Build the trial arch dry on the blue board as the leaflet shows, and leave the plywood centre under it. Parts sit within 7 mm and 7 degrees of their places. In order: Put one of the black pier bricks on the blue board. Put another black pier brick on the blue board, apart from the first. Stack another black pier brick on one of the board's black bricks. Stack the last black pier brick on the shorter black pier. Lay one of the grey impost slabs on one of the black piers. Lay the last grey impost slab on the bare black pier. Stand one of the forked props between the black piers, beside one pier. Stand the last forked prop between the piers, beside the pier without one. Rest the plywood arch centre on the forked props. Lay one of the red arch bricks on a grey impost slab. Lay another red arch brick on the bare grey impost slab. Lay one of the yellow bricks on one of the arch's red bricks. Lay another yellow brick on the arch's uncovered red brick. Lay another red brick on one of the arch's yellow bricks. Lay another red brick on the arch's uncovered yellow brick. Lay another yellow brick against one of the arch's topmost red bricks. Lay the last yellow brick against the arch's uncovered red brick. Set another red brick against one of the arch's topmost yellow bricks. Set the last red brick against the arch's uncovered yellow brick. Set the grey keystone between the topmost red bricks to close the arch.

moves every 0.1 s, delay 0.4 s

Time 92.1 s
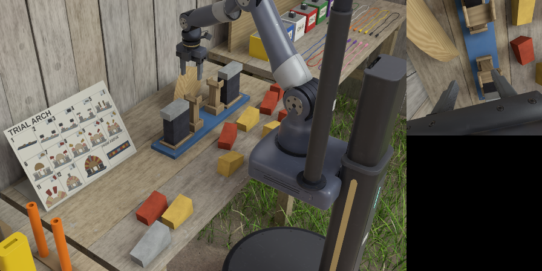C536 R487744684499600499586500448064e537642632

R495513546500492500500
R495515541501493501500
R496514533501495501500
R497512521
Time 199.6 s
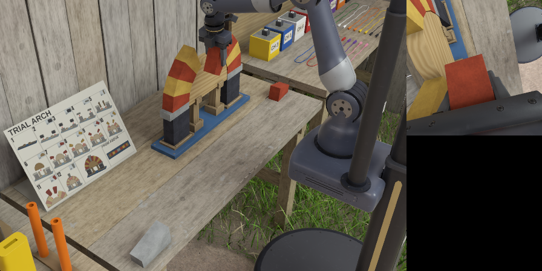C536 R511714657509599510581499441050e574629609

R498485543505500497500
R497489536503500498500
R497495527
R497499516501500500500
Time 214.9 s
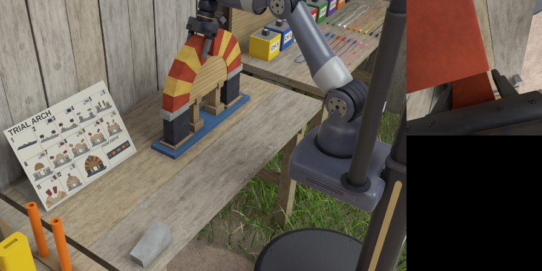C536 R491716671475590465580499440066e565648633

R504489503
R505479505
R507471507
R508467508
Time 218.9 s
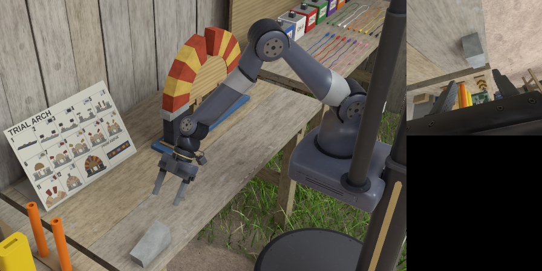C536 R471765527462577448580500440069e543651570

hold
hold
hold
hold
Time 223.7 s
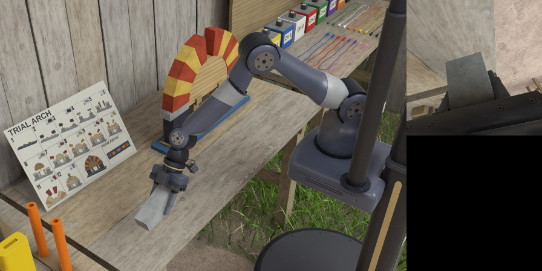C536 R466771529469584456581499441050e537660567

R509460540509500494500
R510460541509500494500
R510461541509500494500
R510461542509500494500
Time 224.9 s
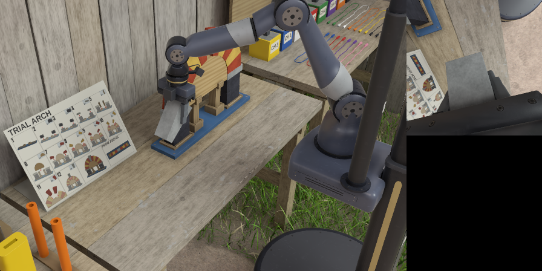C536 R478723581497600495581500441050e559635584

R512466545509500494500
R511467546509500494500
R512467547510500494500
R512468547510500493500
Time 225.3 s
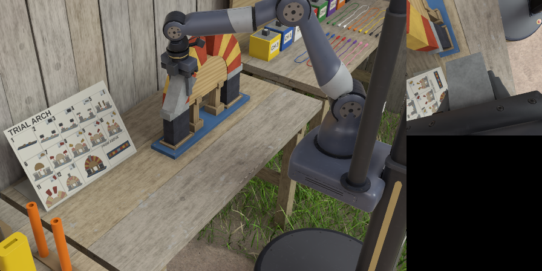C536 R483709600507599509581499441050e561633589

R513469547509500493500
R513471548509500494500
R513472548509500494500
R513472549509500494500
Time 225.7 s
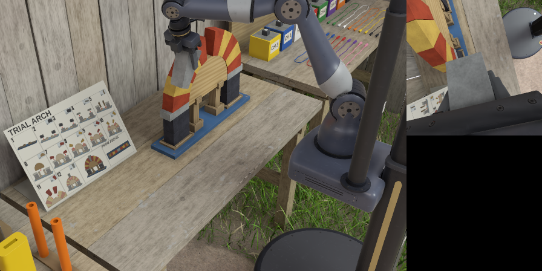C536 R487696620517596523581500441050e561634593

R513474550509500494500
R513476550510500493500
R513478552510500493500
R513481552509500494500
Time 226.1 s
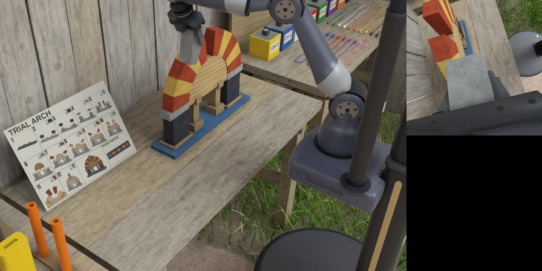C536 R492685641526590535581500441050e559636598

R514484552508500495500
R513491550506500496500
R511498545504500497500
R508508534
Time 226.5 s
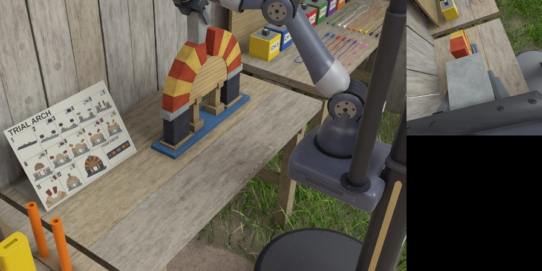C536 R497676663534581547581500441050e556640605

R506515520502500500500
R503518509
R501515502
R500509499
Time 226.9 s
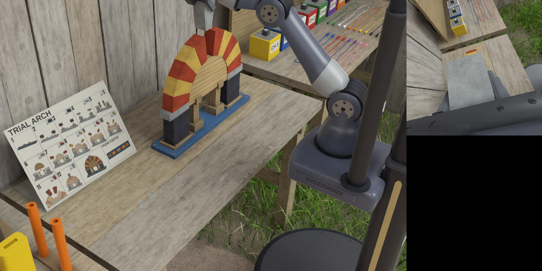C536 R502674684539576553581500441050e553646615

hold
hold
hold
hold
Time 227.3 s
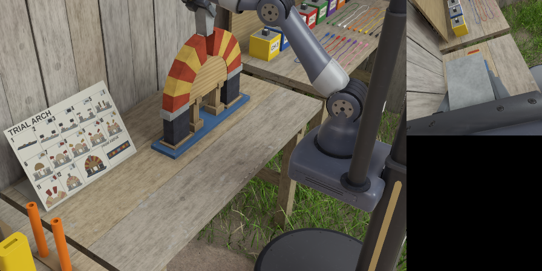C536 R503682688539575553581500441050e554646617

hold
R502498499
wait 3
R502508499500499499500
R502519499
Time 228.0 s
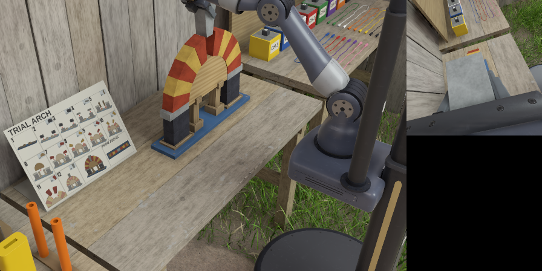C536 R503683688539575553581500441050e554646616

R502528499
R501531499
R501529499
R501524499
R501516499
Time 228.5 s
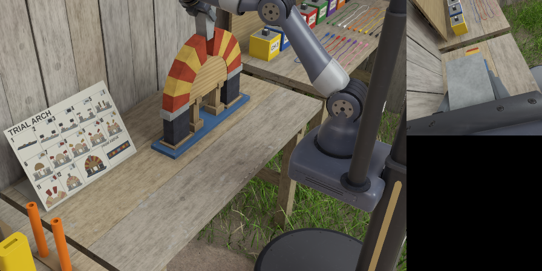C536 R503687688539575554581500442050e555645616

R501510500
R501505500
R502503499
R501500499
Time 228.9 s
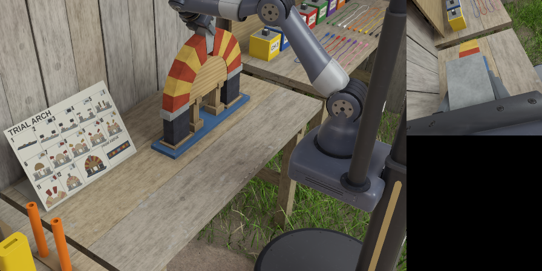C536 R503701687539575554581500442050e554646616

R501498499
hold
hold
hold
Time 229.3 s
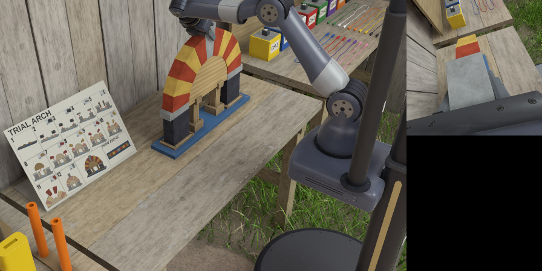C536 R503705688539575554581499441050e554647617

R501499500500500500516
hold
hold
hold
hold
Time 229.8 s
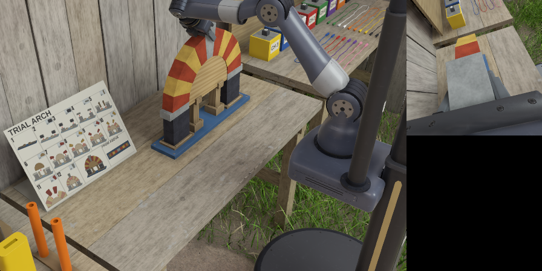C536 R503705688539575554581500441051e554647617

hold
R500496497
R499490495
R496482491
R493475487
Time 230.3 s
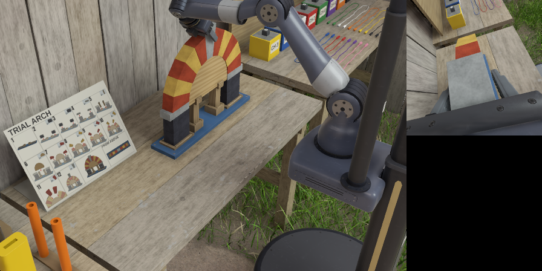C536 R503705688539575554581500441066e553647617

R490467482
R490461479
R498459476
R509463474
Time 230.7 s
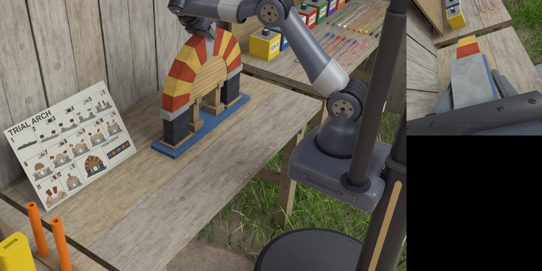C536 R502701686539575554581500441066e553646616

R523474475
R535488476500500500540
R542502478500500500540
R544513479500500500540
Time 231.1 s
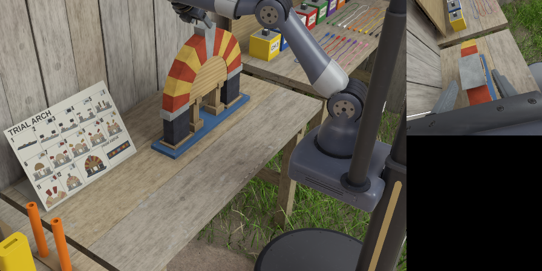C536 R498686677539575554581499442066e553645611

R539518482499500500535
R533516484
R525510486
R517504489
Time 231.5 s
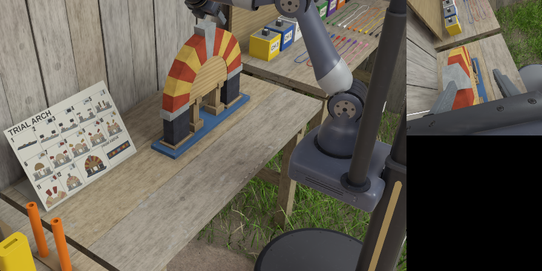C536 R511680666539574554581500442076e567632603

R510501495
R504500499
hold
hold
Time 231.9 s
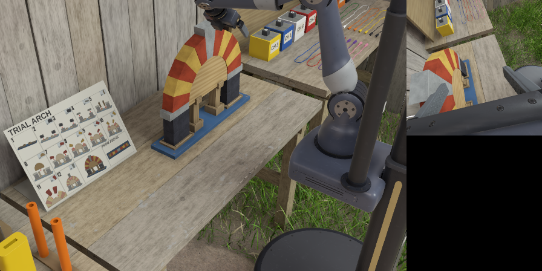C536 R525686659539575554581500442110e580625597

hold
hold
hold
R500500501
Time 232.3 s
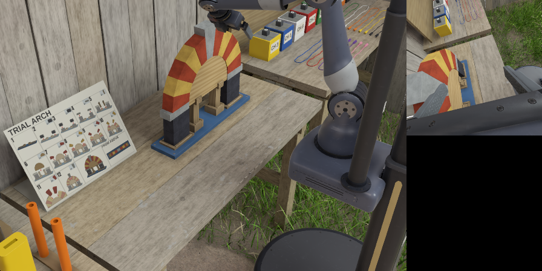C536 R528687657539575554581499442110e582624596

hold
hold
hold
hold
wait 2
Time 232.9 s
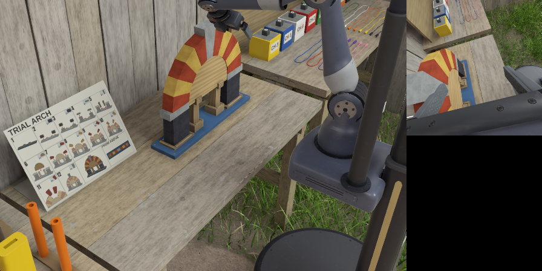C536 R527687657539575553581499442110e581624597

hold
hold
hold
hold
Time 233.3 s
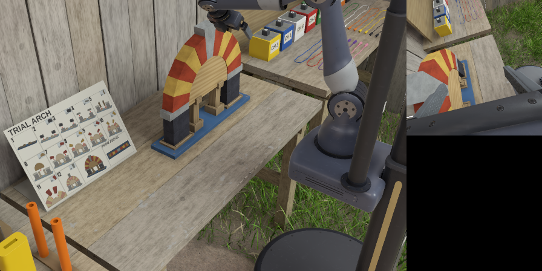C536 R527687657539575553581499442110e581624597

hold
hold
hold
hold
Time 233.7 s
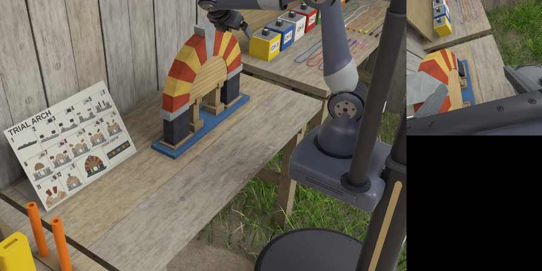C536 R527687657539575553581499442110e581624597

done
